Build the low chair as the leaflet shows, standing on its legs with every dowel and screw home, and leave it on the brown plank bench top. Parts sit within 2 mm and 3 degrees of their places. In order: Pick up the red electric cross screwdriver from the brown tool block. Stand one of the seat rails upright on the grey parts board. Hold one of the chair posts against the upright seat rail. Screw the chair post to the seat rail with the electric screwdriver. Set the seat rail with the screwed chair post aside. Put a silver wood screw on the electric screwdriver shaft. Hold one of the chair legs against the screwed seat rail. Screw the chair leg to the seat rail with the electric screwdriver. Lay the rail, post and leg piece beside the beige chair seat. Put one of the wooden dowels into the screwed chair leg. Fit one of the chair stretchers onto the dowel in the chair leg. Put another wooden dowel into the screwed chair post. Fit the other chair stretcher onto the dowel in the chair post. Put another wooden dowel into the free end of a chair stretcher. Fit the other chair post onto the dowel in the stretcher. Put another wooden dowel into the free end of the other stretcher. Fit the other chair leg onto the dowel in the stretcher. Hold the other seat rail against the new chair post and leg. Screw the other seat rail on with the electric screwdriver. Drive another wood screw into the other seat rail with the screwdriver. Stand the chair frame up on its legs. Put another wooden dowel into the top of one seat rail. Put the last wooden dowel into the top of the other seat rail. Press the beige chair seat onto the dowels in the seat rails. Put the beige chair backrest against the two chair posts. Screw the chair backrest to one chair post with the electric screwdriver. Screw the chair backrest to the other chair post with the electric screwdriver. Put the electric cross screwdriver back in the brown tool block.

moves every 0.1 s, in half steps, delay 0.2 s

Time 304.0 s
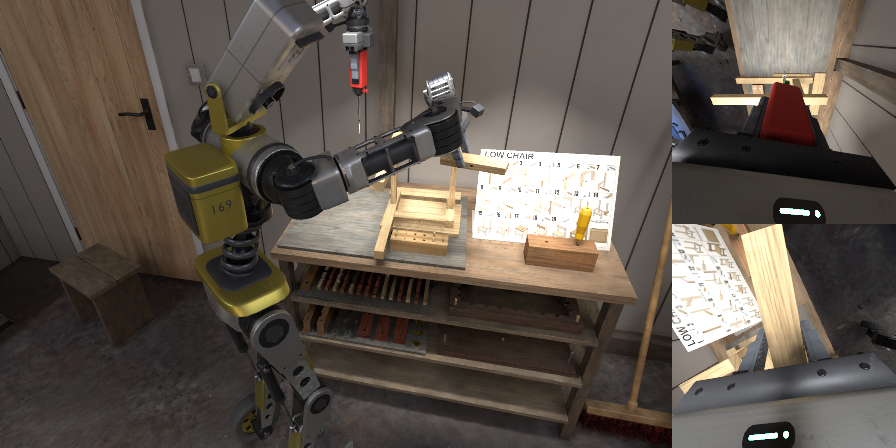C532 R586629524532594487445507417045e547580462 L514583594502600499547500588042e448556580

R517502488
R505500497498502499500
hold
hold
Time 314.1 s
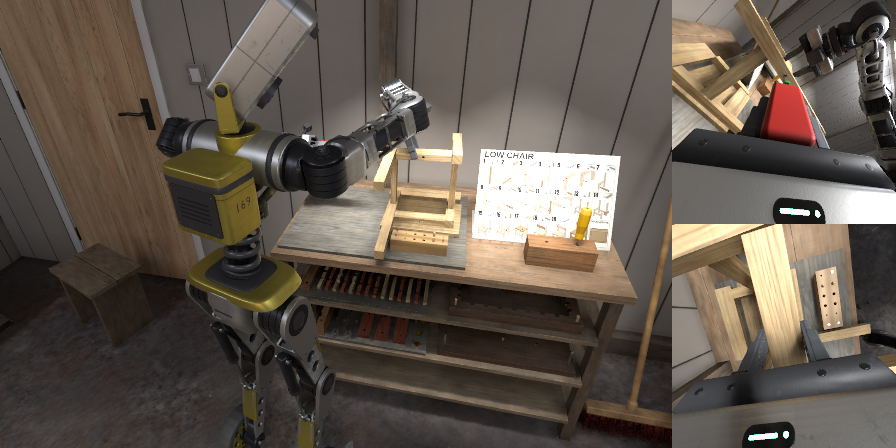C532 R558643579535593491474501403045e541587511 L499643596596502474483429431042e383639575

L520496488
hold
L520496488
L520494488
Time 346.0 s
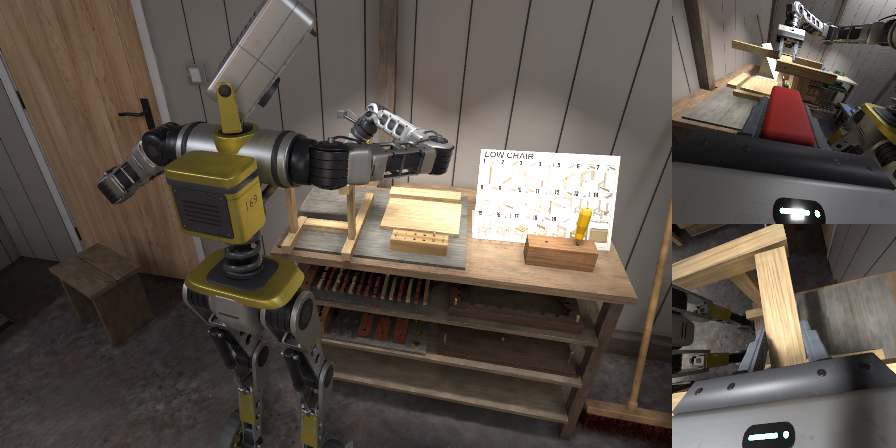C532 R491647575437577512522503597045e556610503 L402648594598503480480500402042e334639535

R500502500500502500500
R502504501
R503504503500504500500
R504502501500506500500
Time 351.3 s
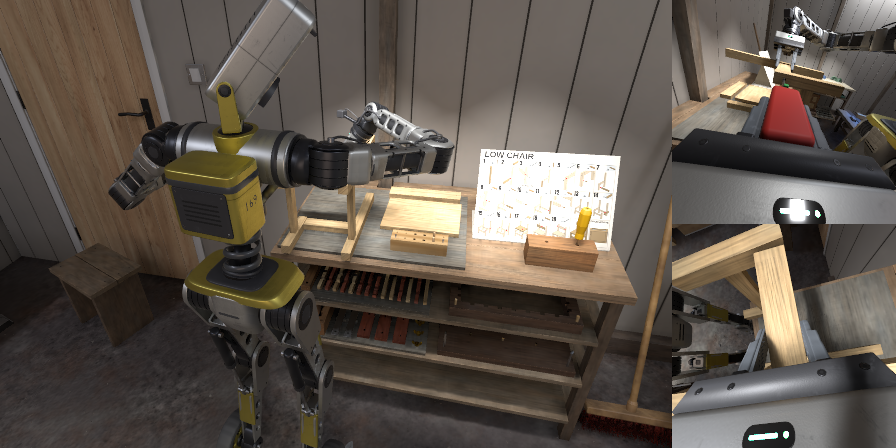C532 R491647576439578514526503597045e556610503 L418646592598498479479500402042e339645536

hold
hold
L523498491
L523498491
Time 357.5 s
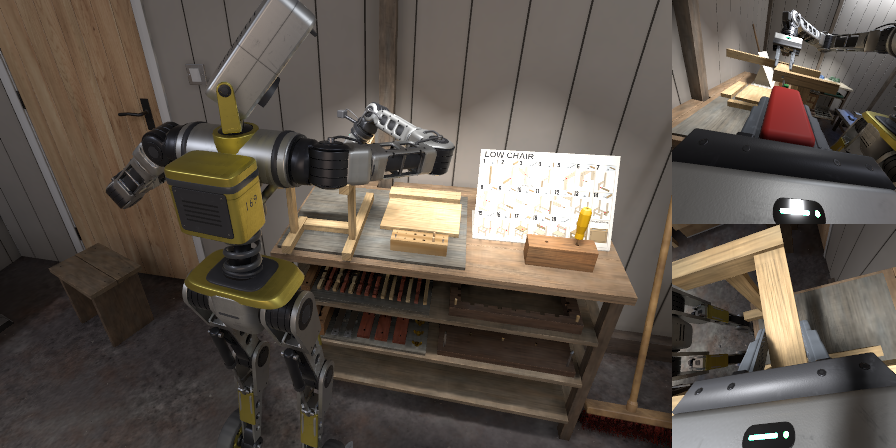C532 R491647575438577514525503597045e556610503 L409646593598497478478500402042e337643536

L487498503
hold
hold
hold
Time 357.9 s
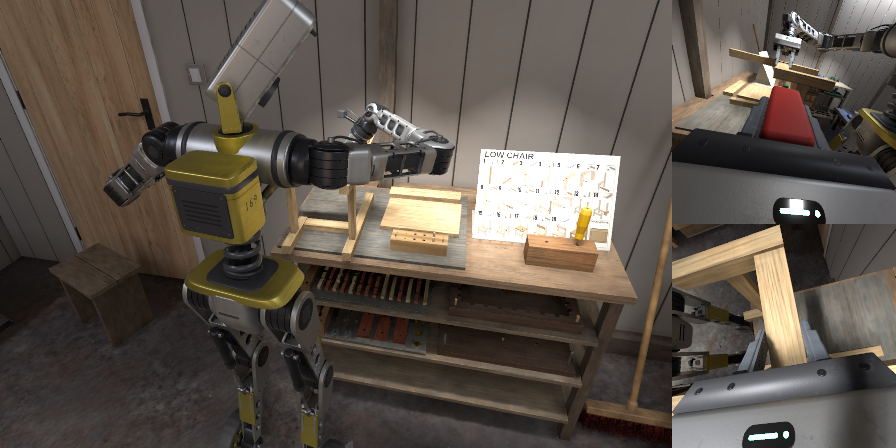C532 R491647575438577514525503597045e556610503 L405646594598497478478500402042e336642536

hold
hold
hold
L503498500
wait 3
R498488490504500501500
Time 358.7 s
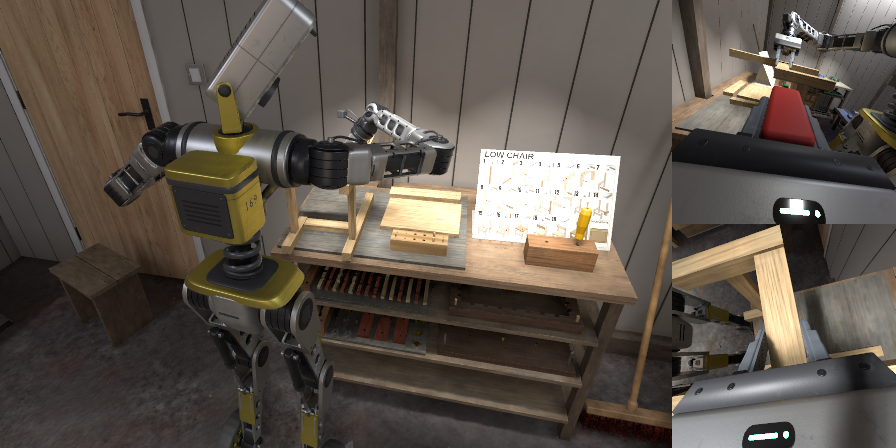C532 R491647575438577514525503597045e556610503 L406646594598497478478500402042e337642536

R495476481510500498500
R491458470518500497500
R489446463524500496500
R490440461527498496500e523470456
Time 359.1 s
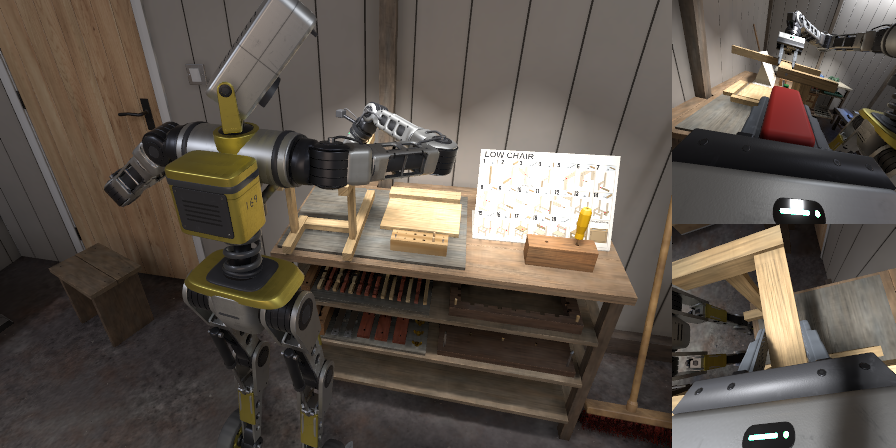C532 R490643572440578520526495597045e559609498 L406646594598497478478500402042e337642536

R491444464528498494500 Le496494502
R493454474528498494500
R494462482529498496500
R497470495531500494500
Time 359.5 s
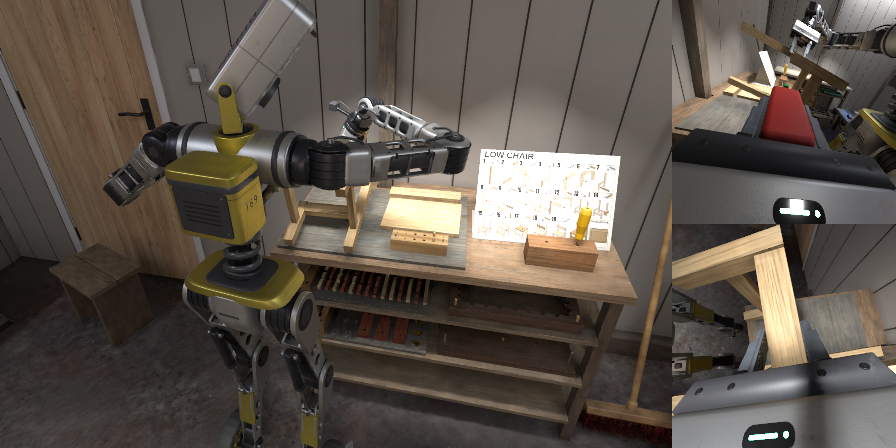C532 R488633564444575536524474593045e563603489 L406646594598497478478500402042e336641536

R499474504532500492500
R501482514532498492500
R502490523533498494500
R505498532533498494500
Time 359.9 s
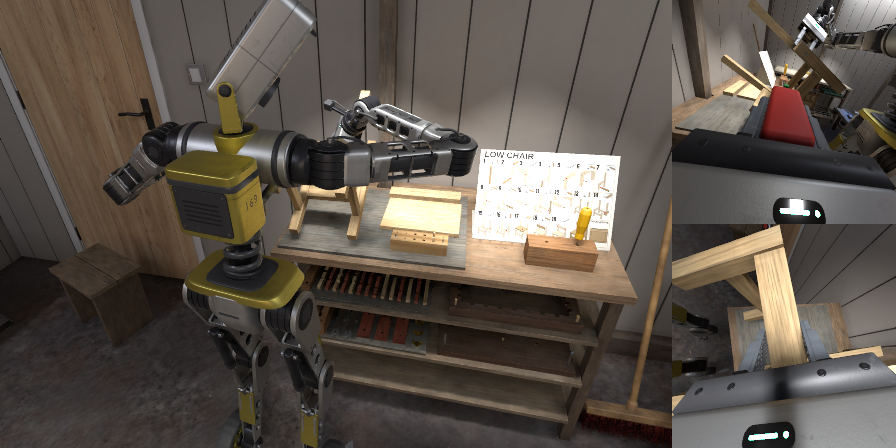C532 R488628565449568552522452585045e565603484 L406646594598497478478500402042e336641536

R507502536532500492500
R507510542532500492500
R507518545533500494500
R507532539533498494500
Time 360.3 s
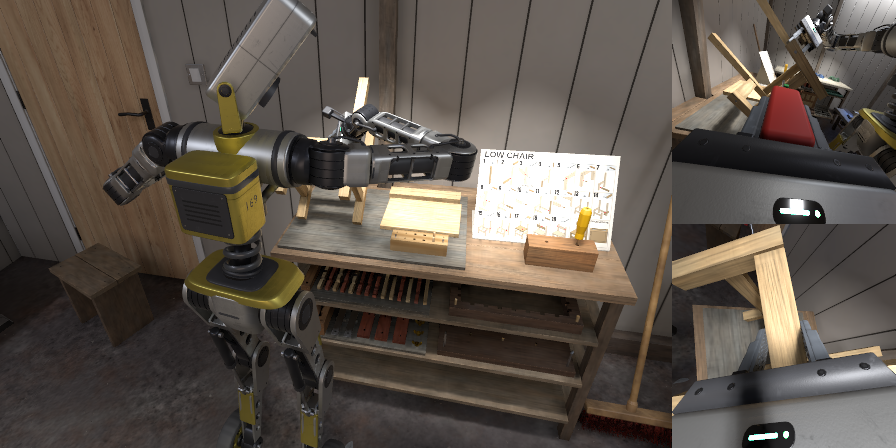C532 R489630574452557567519432571045e564607484 L406646594598497478478500402042e336641536

R506540528532498492500
R501546506529500493500
R496544486525500495500
R490534471519498495500
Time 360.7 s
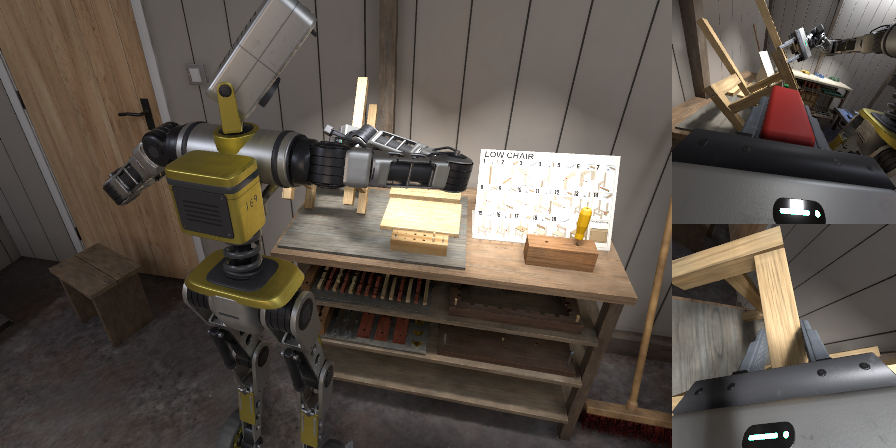C532 R490640580455544578515418555045e563616483 L406646595598497478478500402042e336641536

R492532465515498497500
R491532464514498496500 L500500500
R491532464514500496500e481554451
R491532470513500497500e469572444
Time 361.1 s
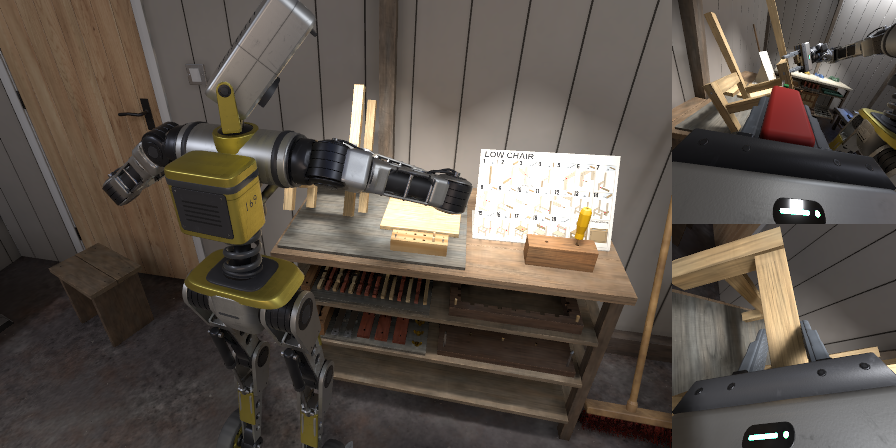C532 R488645573456533583511410541045e561626473 L406646594598497478478500402042e336641536

R491532472511498496500e458576440
R493534471510500498500e449572436
R492534468511500499500e446560433
R492536468513500497500e445548435
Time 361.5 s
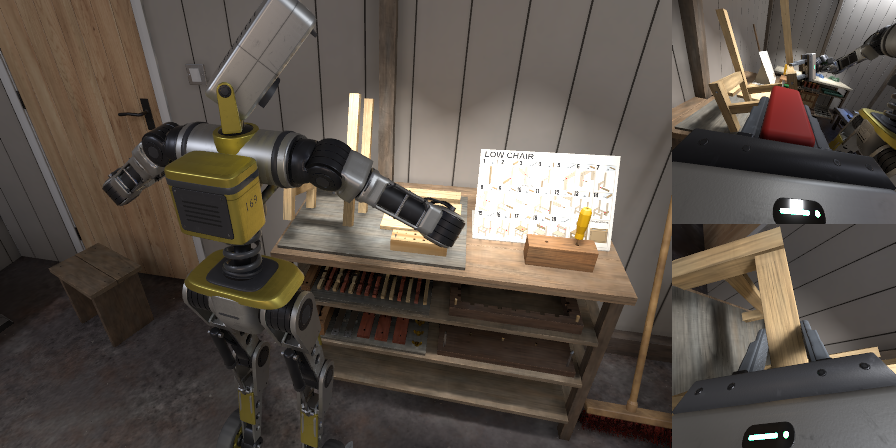C532 R486651566456524587508405530045e552641459 L406646594598497478478500402042e336641536

R493538471513500497500e448538440
R493538471511500499500e455526448
R493538471510502498500
R493536474508502499500
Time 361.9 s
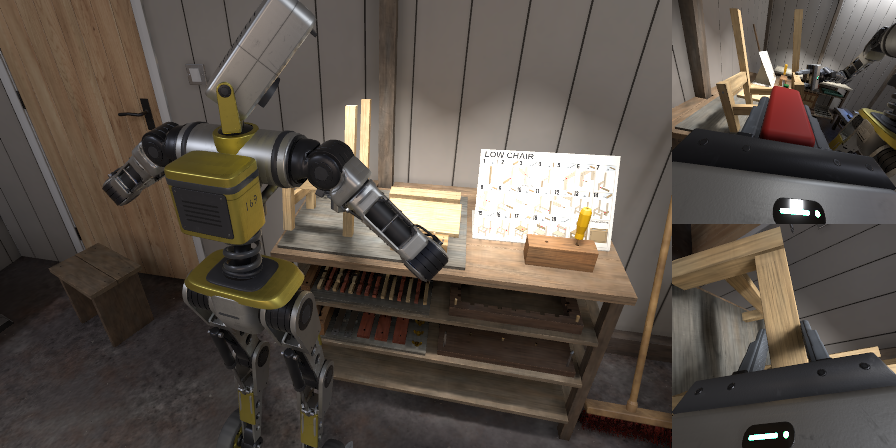C532 R485658559457513589505402517045e541650445 L406646594598497478478500402042e336641536

R493534477508500499500
R494532479507500498500
R495532481507500498500
R495528483506500499500
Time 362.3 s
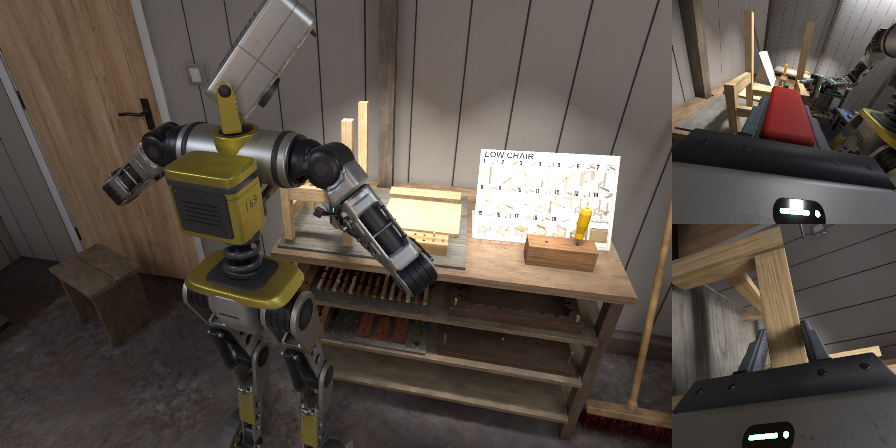C532 R483665553458505590502400506045e535652438 L406646594598497478478500402042e336641536

R497522487503500500500
R498514493e501498498
R498510496496500502500e504498501
Re500498500
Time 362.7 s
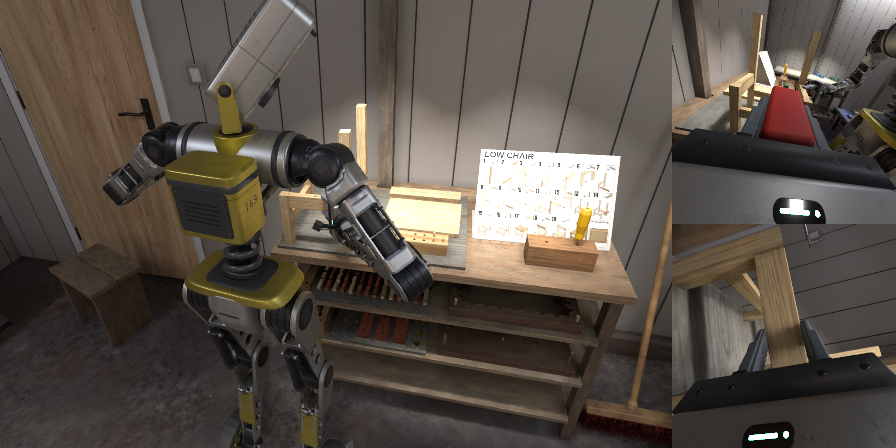C532 R483668551458500591501400501045e533652436 L406646594598497478478500402042e336641536

hold
hold
R500508497
R501502498499500502500
R500500500500500500514
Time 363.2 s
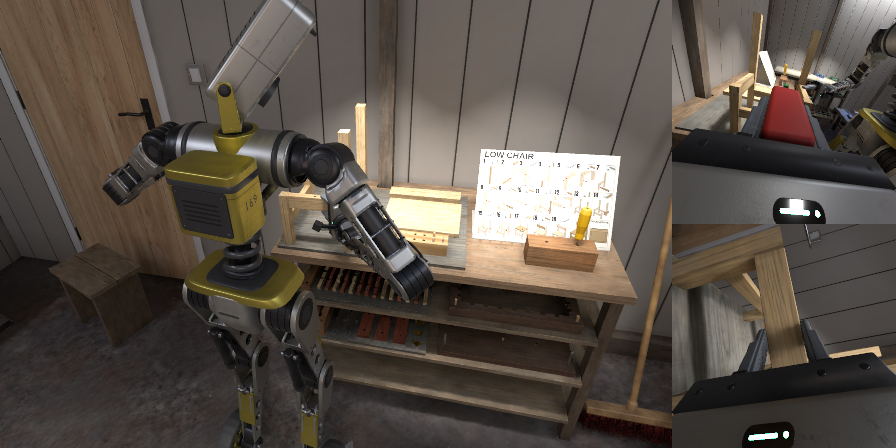C532 R483668551458500591500400501045e533652436 L406646594598497478478500402042e336641536

hold
hold
hold
hold
hold
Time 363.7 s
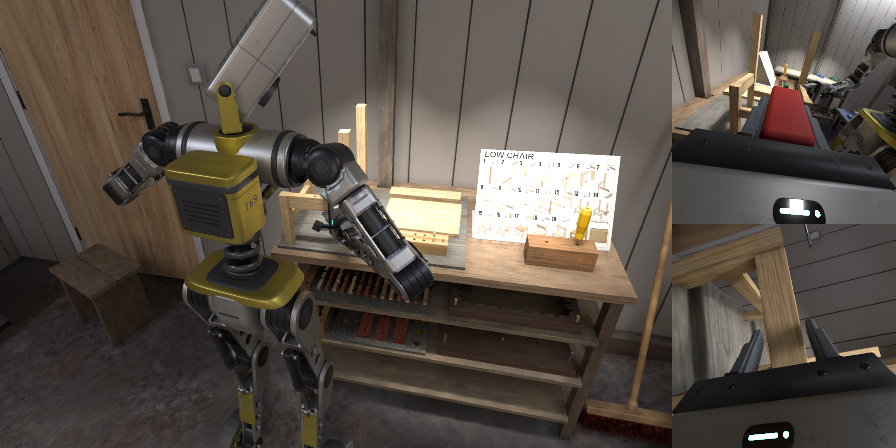C532 R483668551458500591500400500059e533652436 L406646594598497478478500402042e336641536

R500500497
R507500485e513486493
R514498470e524470483
R522498454e530456473
R530500442e535442467
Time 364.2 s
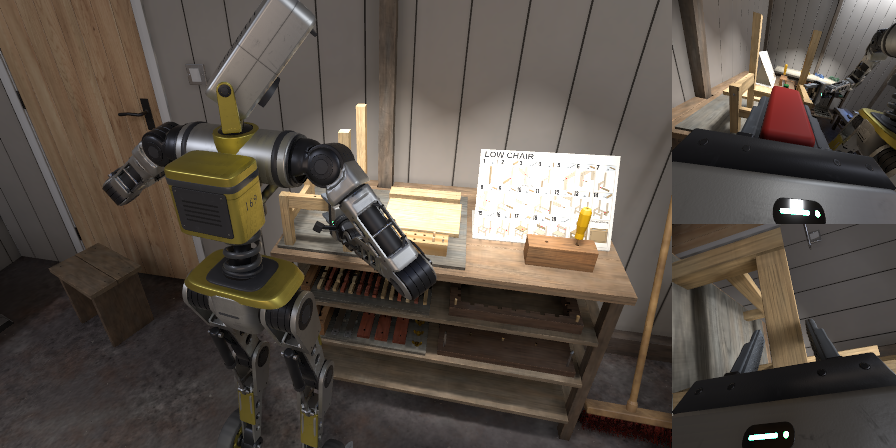C532 R484668547457500591500400501059e536648434 L406646594598497478478500402042e336641536

R543498432500506497500e539426462
R557496430499514492500e534416458
R576500448492524478500e509424448
R589502470484532469500
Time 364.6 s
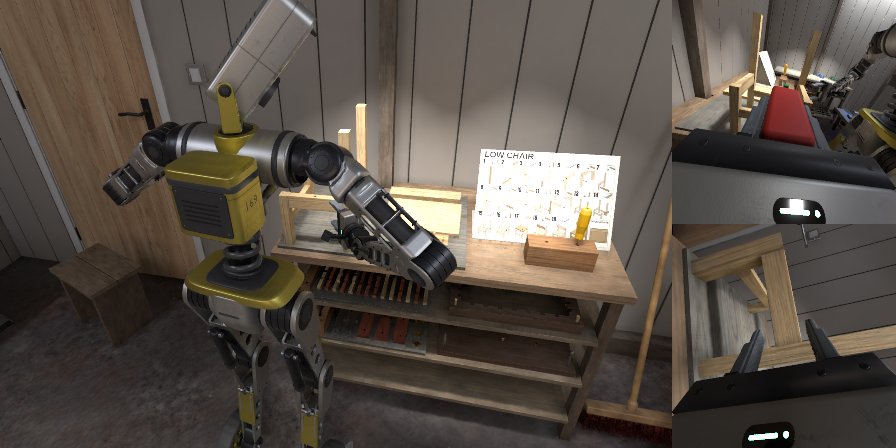C532 R493668533462502592497400502059e544633426 L406646594598497478478500402042e336641536

R584506489480530468500
R574512501477524468500
R569512507476520470500
R568512509471518472500
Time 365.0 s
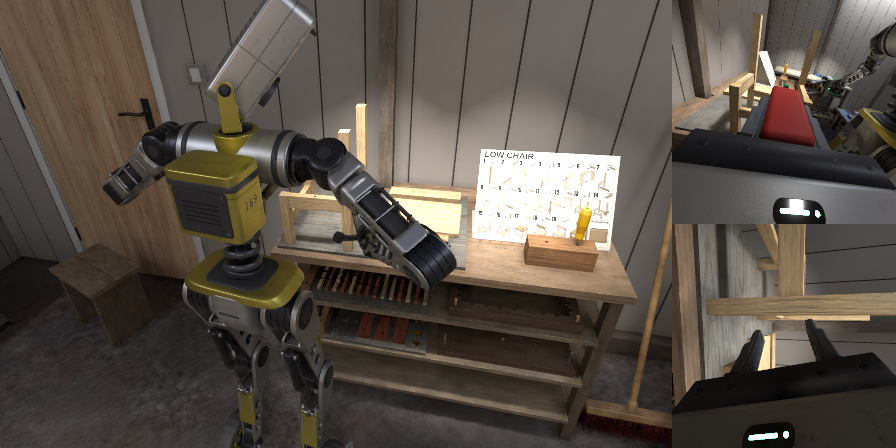C532 R511669529484523596476405519059e532628412 L406646594598497478478500402042e336641536

R570516513466516472500
R567522513462512474464
R557520513465510482500e482562550
R551518510467508486474e514546553
